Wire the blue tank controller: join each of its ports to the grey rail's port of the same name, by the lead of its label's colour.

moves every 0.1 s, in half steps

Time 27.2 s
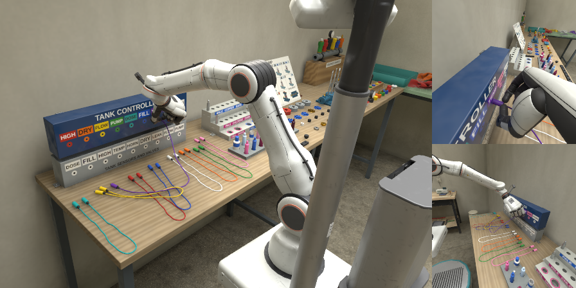C527 R452644576463586536569500572000t524553654i526581657m509563592r486560582l469558574e528562460

Rt500498500i500502500l500500498
Rt500497500i499503500l500500499
Rt500497500i499503500m500501500
Rt500497500i499503500
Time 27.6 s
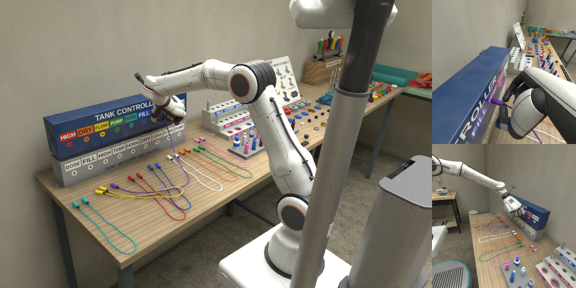C527 R452644576463586536569500572003t524550654i525584657m509563591r486560581l468559573e528562460

Rm500499506r500499502l501498503
Rt501498500m500500508r500495505l502497505
Rm500500509r500498509l501498508
Rm500500503r500499507l501499506
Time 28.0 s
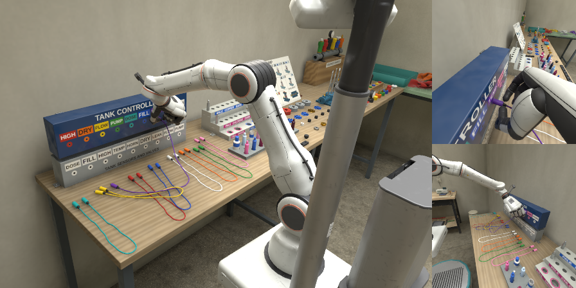C527 R452644576463586536569500572006t524548654i525586657m509563600r486557588l469556580e528562460

Rm500500503r500500505l501500505
R505494498m500500503r500500503
R512484492r500500503l501500502
R520476482m499500503
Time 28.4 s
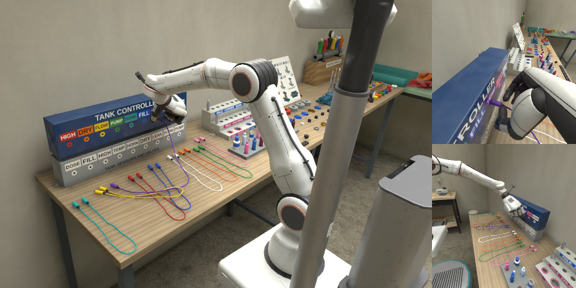C527 R453642575463586536569500572006t524547654i525586657m509563602r486557593l470555584e529561459

R533474470l500500501
R542476456m500500502
R546488440500502500500m500499502
R536502426
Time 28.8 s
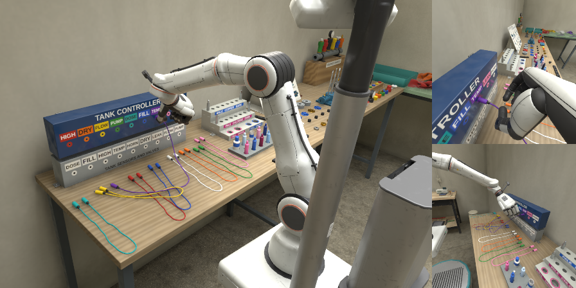C527 R461639565463585537570500572005t524547654i525586657m509562605r486557593l469555585e537554451

R512518412498504499500m500500501
R486530407498506499500
R469538407499506497500
R464540409498504499500
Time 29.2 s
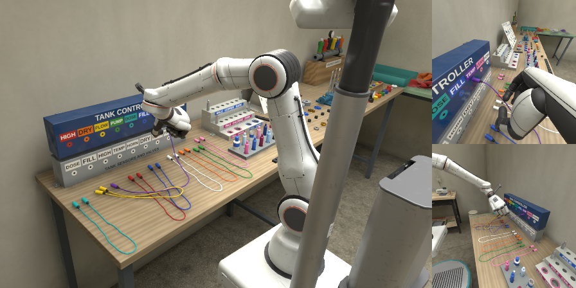C527 R458645545464585538572499569005t525547654i525586657m509562605r486557593l469555585e539552443

R461540411498504499500
R462540413498504499500
R462546413498504499500
R465556423498504499500
